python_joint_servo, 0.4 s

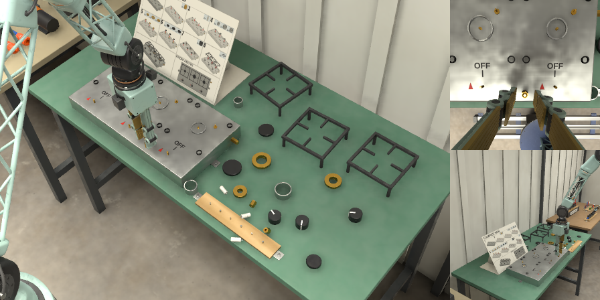R joints -18 36 120 -1 24 -153, 654 205 102, 1 -1 -100, -13 -99 0, 39. Torso joints 147. Camera 22 -810 1435, 43 46 -78, 67 -74 -6
arm.servo_j([-0.322, 0.635, 2.086, -0.019, 0.417, -2.671])
arm.gripper.move(0.039)
torso.move(0.147)

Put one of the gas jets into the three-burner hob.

arm.servo_j([-0.318, 0.640, 2.085, -0.005, 0.414, -2.741])
arm.gripper.move(0.029)
